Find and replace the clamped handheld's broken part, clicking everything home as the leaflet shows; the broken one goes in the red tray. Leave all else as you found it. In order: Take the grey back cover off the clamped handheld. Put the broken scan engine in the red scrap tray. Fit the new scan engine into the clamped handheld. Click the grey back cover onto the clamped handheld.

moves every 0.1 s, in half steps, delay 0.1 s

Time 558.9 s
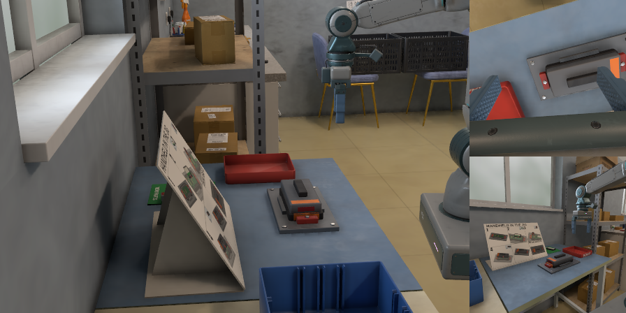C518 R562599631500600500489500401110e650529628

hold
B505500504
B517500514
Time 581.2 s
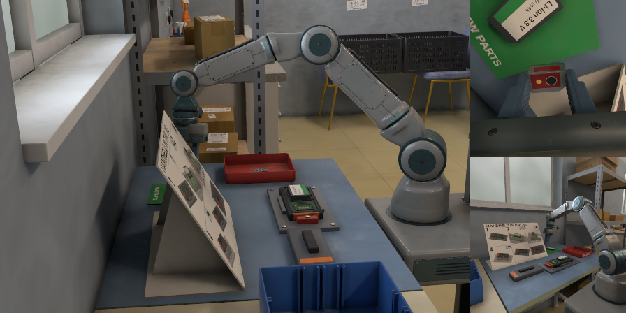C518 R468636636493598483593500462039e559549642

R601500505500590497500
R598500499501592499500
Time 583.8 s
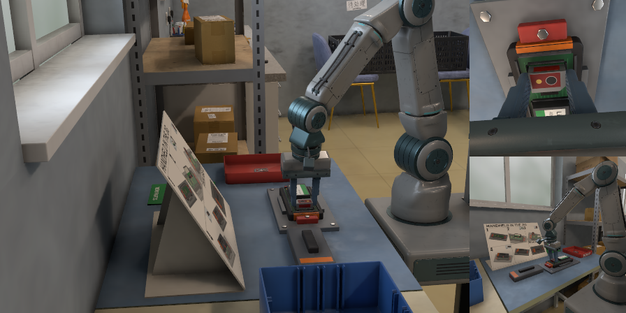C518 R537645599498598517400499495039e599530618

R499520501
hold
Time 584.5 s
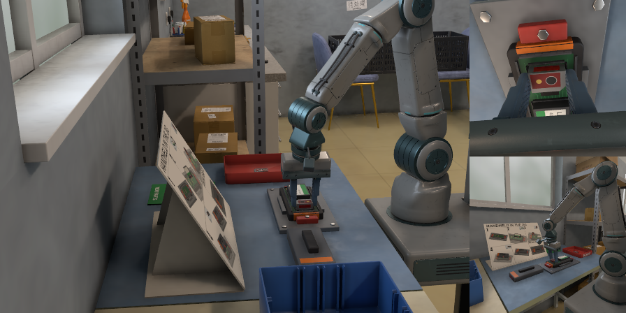C518 R537645599498598517400499495039e599531618

hold
R500498500500500500513
hold
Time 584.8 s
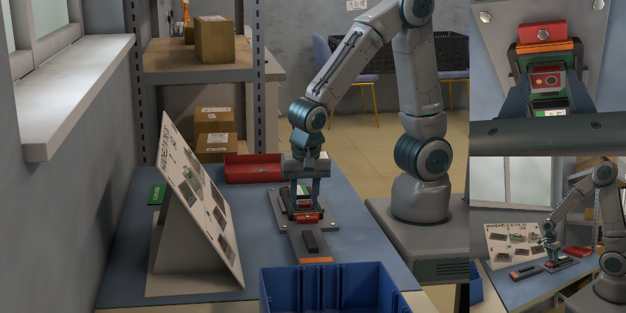C518 R537645599498598517400499495039e599531618

hold
hold
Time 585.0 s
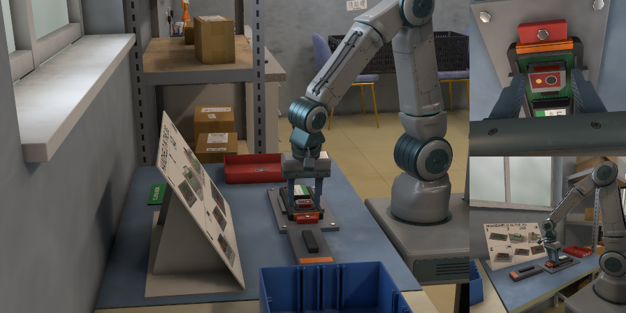C518 R537645599498598517400499495052e599531618

R498486493499500499500
R498462479
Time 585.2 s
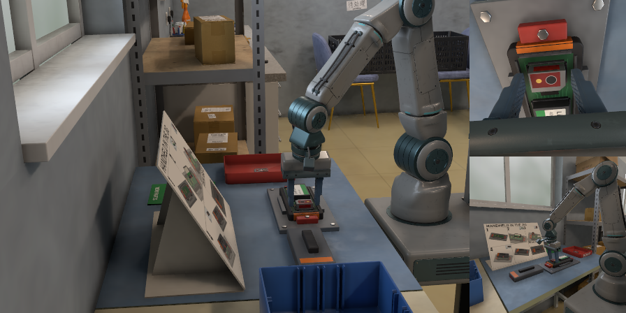C518 R537645599499598517400499495052e599531618

R497458451494500500500
R496476414490500499500
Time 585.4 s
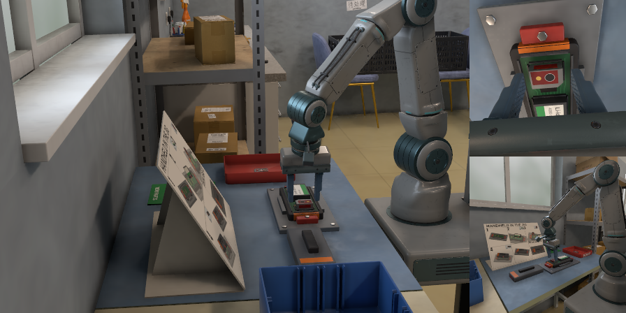C518 R537640596499599517400500495052e600530619

R496496388487500499500
R496502380487498499500
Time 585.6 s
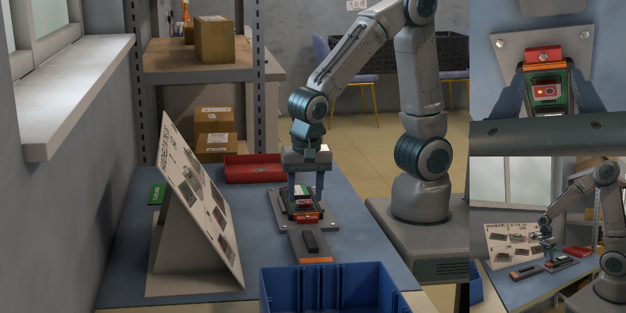C518 R536638586499599513400500495052e600530618

R497502381486498500500
R494502381486500500500
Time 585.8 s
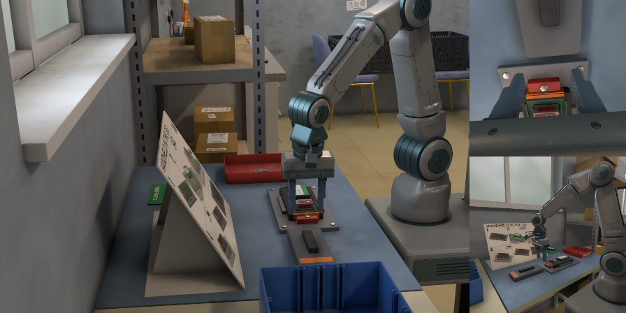C518 R536638573499600508400500494052e596531615

R494504393487500499500
R496508414490500499500
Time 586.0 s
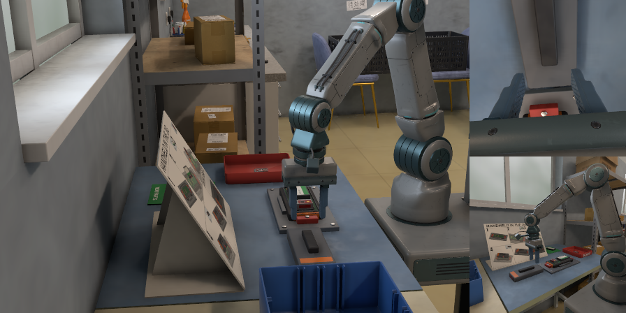C518 R535639559499600503400500494052e590534609

R499508446
R499506475497500500500
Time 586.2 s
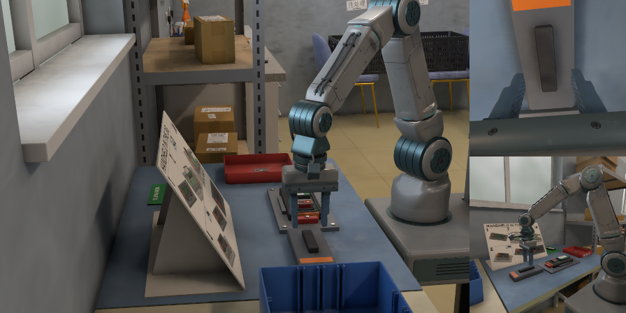C518 R535640553500600501400500494052e589534607

R500502494
hold
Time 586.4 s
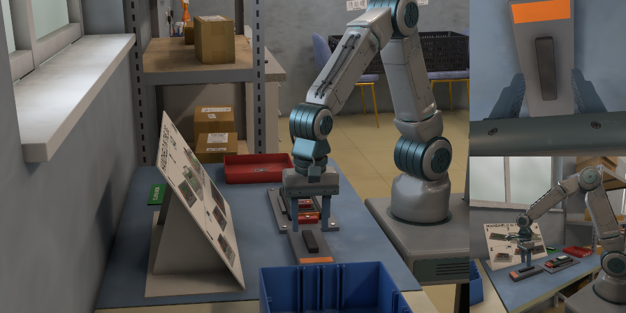C518 R535640551500600500400500494052e587535606

hold
hold
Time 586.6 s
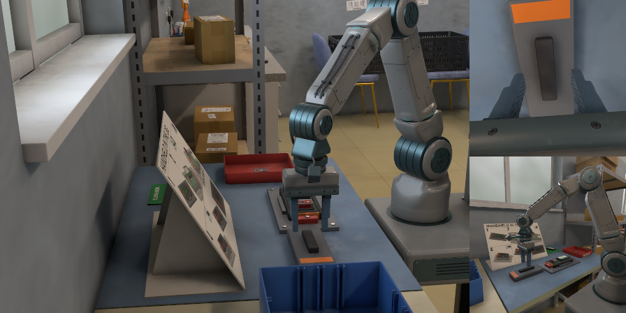C518 R535640551500600500400500494052e587535606

R500518508500500500484
R500536517
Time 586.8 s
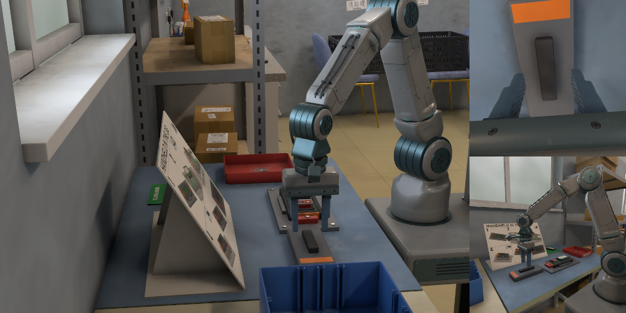C518 R535640551500600500400500494050e587535606

R500542514
R500534506
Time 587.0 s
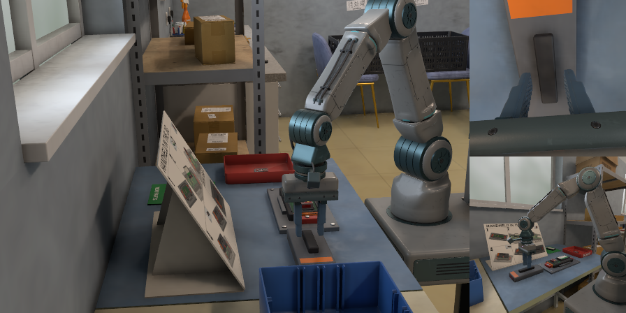C518 R535645553500600500400500494036e586536606

R500520500
hold
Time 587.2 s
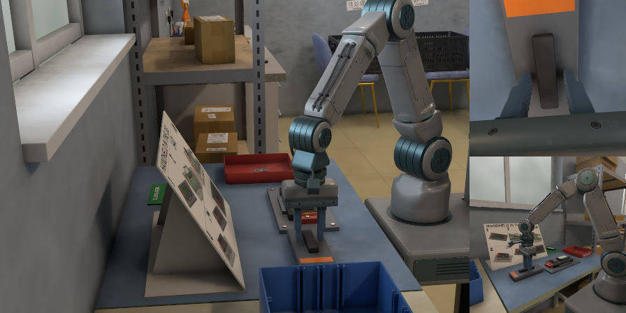C518 R535648554500600500400500494036e585536605

hold
R500498500500498500464
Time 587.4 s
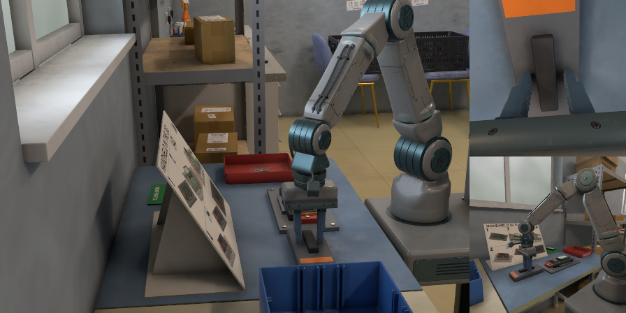C518 R535648554500600500400500494036e584537605

R500500500
R500500500500500500500
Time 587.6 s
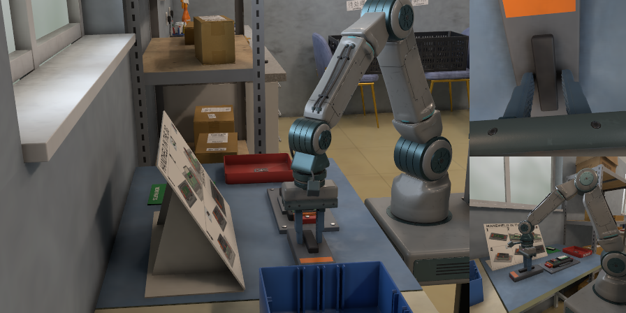C518 R535648554500600500400500493021e584537605

hold
hold
hold
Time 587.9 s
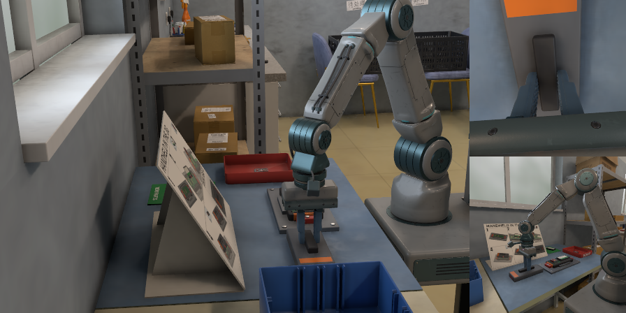C518 R535648553500600500400500494021e584537605

R500472500
R501444501
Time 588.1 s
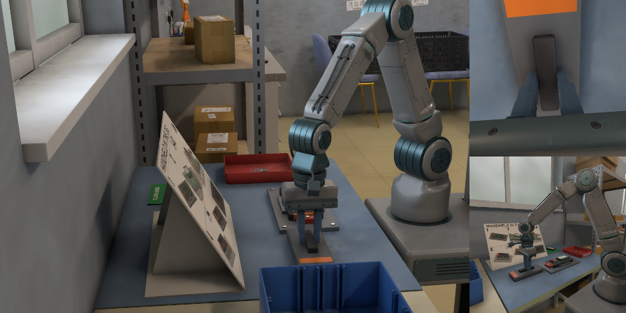C518 R535647553500600500400500494021e585536605

R502424507
R499424518
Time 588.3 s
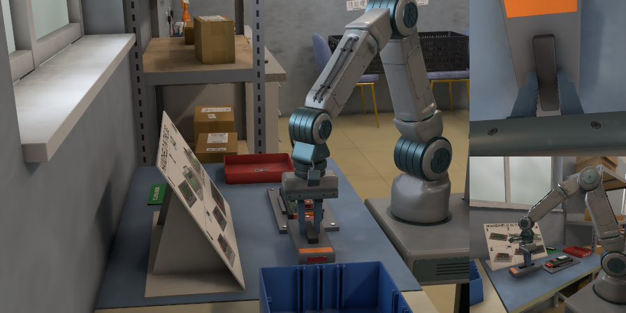C518 R535639554500600500400500494021e589534608

R500448552
R501478586
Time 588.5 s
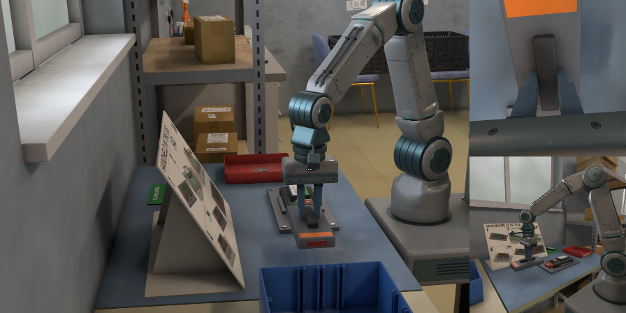C518 R535633558500600500400500493021e593533611

R503498605
R501502606
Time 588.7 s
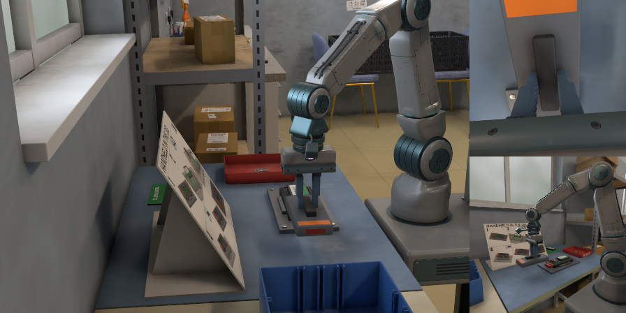C518 R535632566500600500400500493021e596532613

R501502606
R501500606
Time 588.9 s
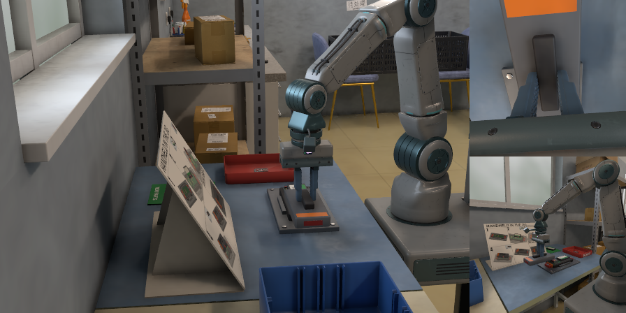C518 R535632577500600500400500494021e600530617

R503500607
R503500605
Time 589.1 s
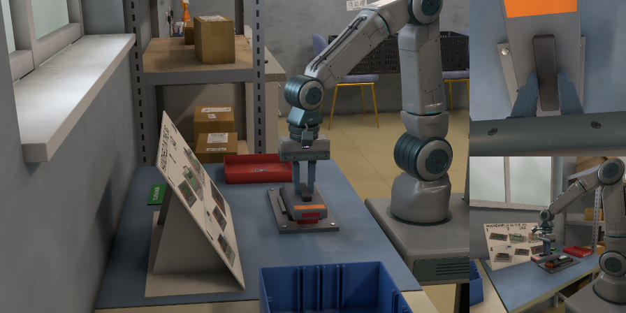C518 R536632591500600500400500493021e606529621

R503502605
R501502600
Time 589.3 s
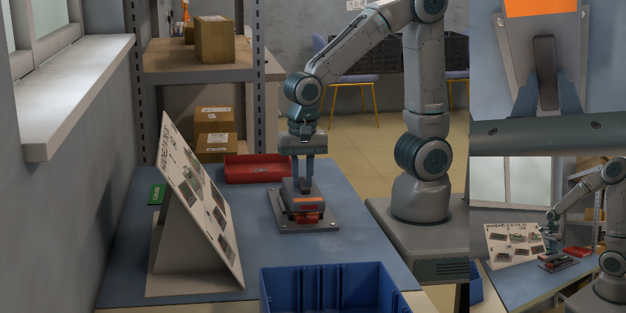C518 R536633602500600500400500493021e609529623

R501512578
R500518550
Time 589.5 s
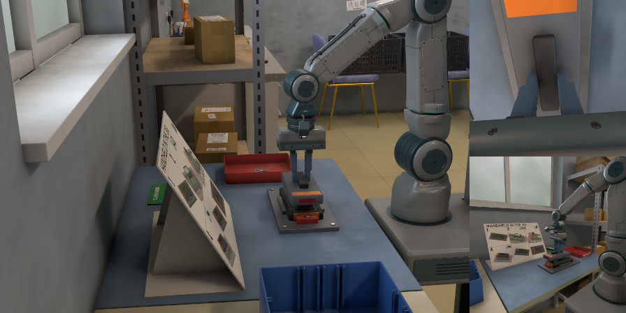C518 R536633611500600500400500493021e610529625

R501516523
R500506508500500500500
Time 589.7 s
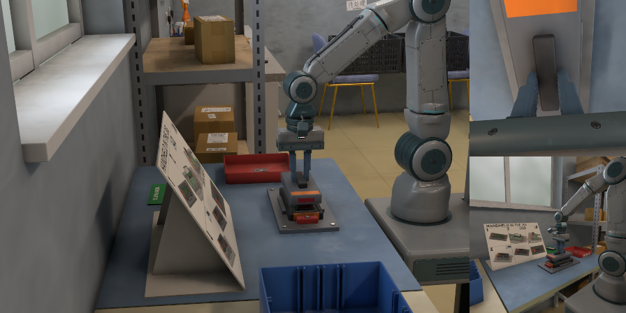C518 R536635614500600500400500494021e610529625

R500500500
hold
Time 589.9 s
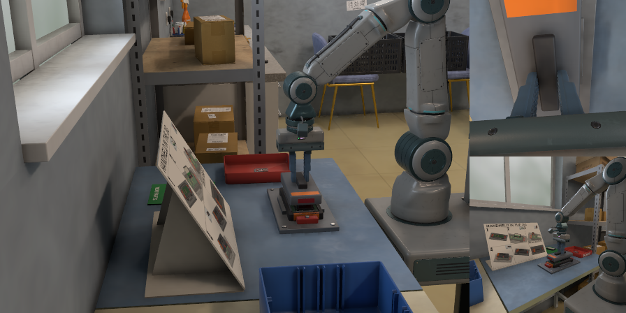C518 R536636614500600500400500494021e610529625

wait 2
R500510500
R500522500
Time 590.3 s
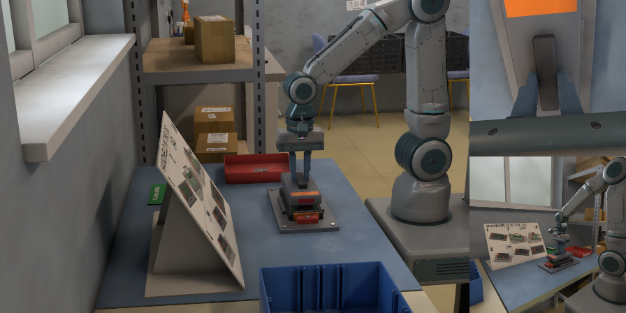C518 R536636614500600500400500494021e610529625

R500526500
R500522500
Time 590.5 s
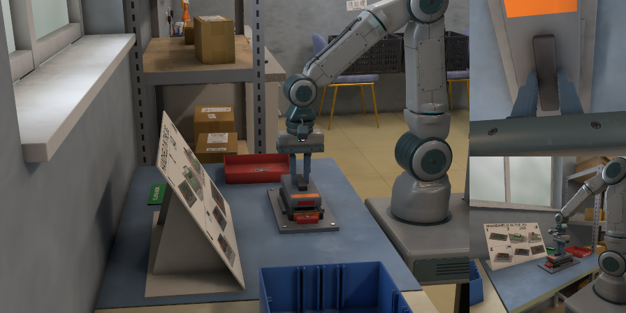C518 R536638614500600500400500494021e608529624

R500516500
R500514500
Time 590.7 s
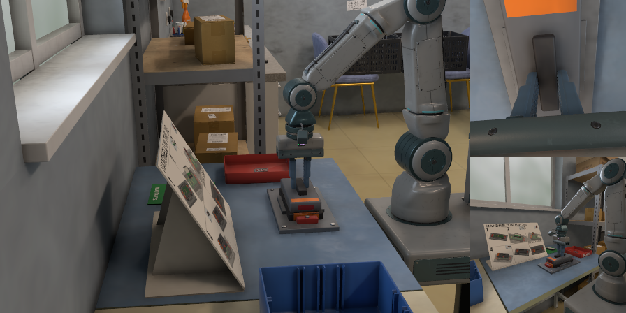C518 R536640614500600500400500494021e606529624

R500518500
R500524500
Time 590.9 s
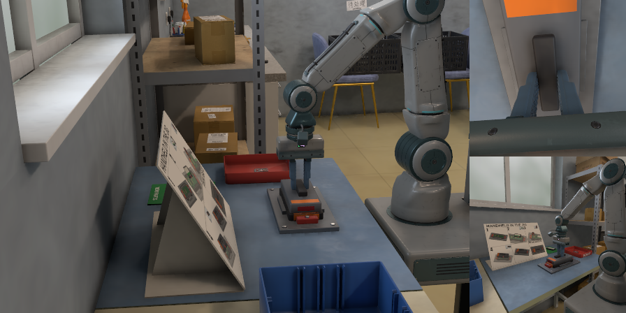C518 R536640614500600500400500494021e606529624

R500524500
hold
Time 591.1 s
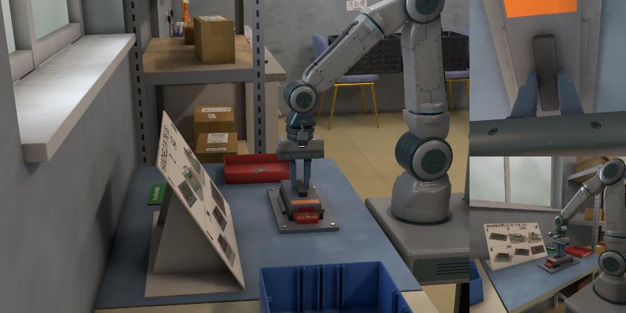C518 R536641614500600500400500494021e606529624

hold
R500510500
R500498500
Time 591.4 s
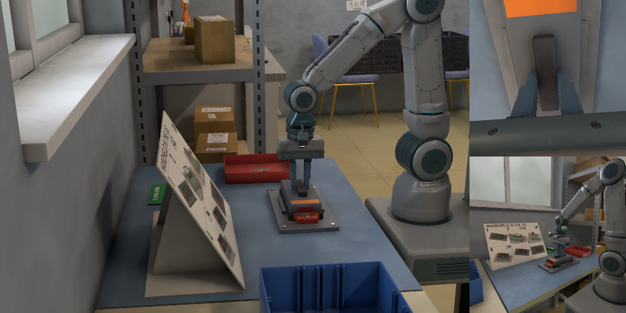C518 R536641614500600500400500494021e606529624

R500496500
hold
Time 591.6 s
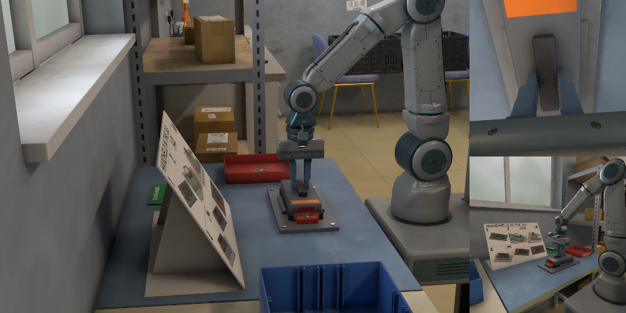C518 R536641614500600500400500494021e607529624

hold
R500496500500500500529
hold
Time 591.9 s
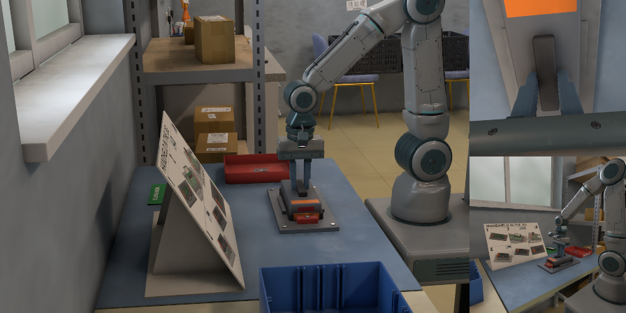C518 R536641614500600500400500494021e607529624

hold
hold
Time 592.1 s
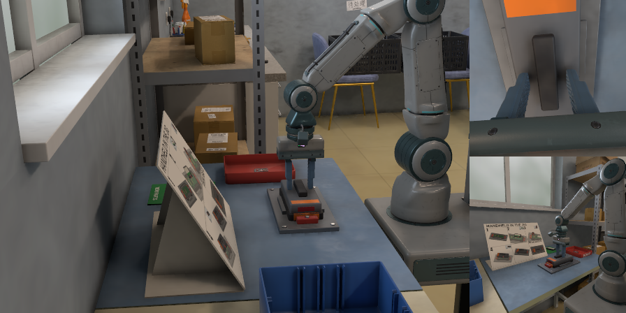C518 R536640614499600500400500494050e607529624

R500486500
R500458500
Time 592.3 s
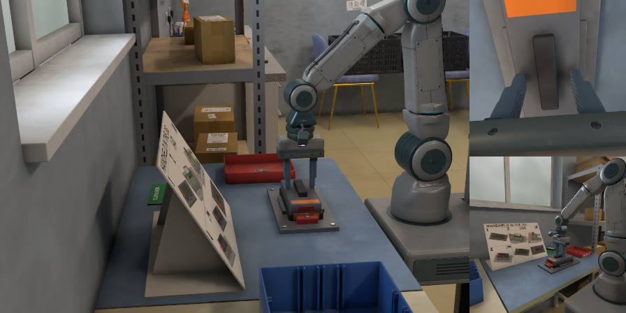C518 R536640614500600500400500494050e607529624

R500430500
R500412500
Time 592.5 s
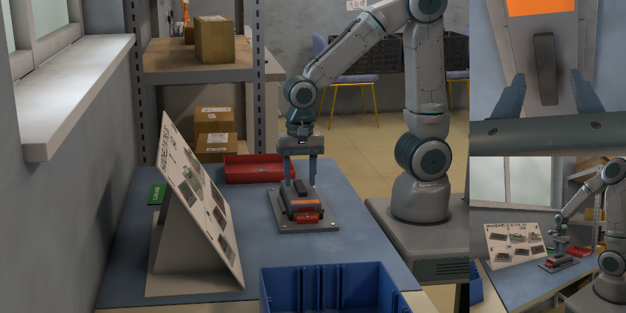C518 R536636614500600500400500494050e609529625

R500416500
R500434500
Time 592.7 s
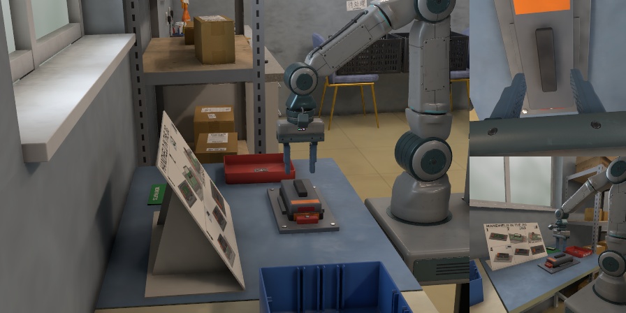C518 R536627614499600500400499494050e614529625

R500460500
R500482500
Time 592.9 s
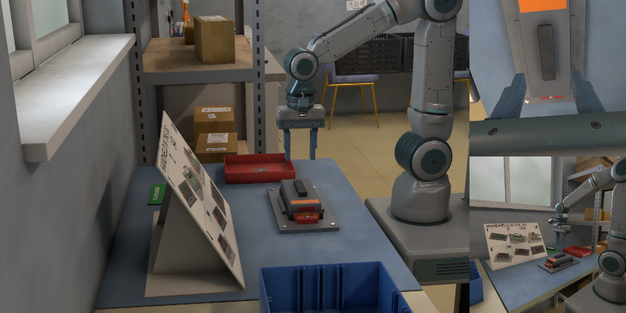C518 R536620614499600500400499494050e618529626

hold
hold
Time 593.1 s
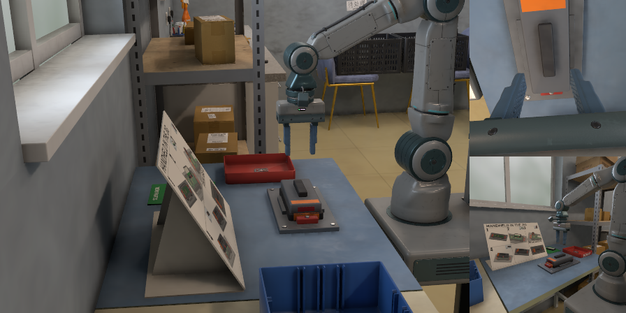C518 R536618614500600500400500494050e619529626

hold
hold
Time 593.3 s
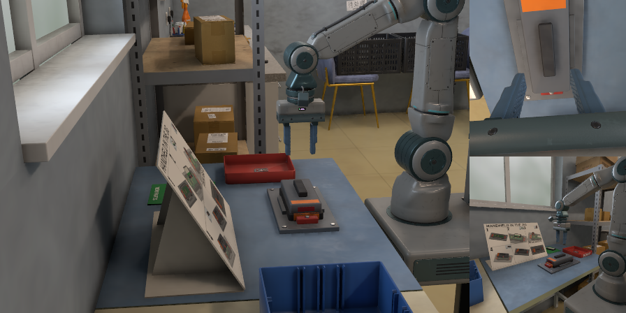C518 R536618614500600500400500494050e619529626

hold
hold
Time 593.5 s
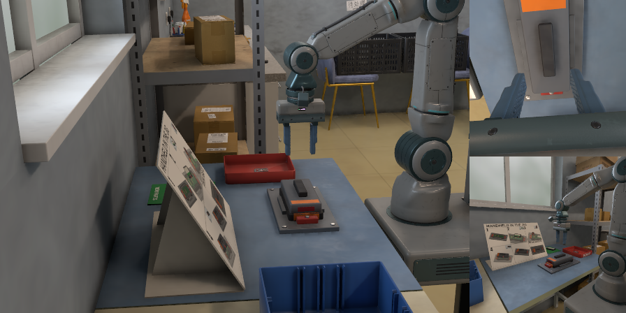C518 R536618614500600500400500494050e619529626

hold
hold
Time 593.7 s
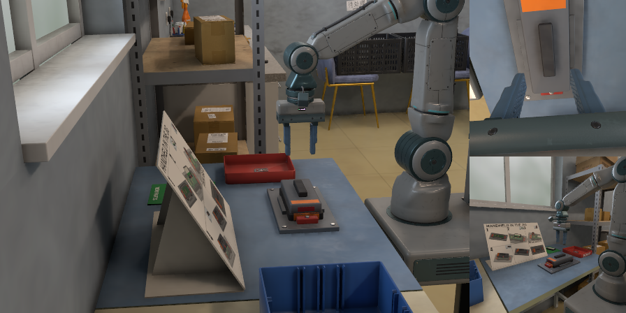C518 R536618614500600500400500494050e619529626

hold
hold
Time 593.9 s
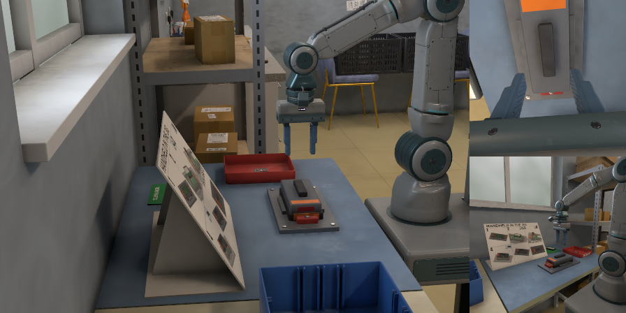C518 R536618614500600500400500494050e619529626

done
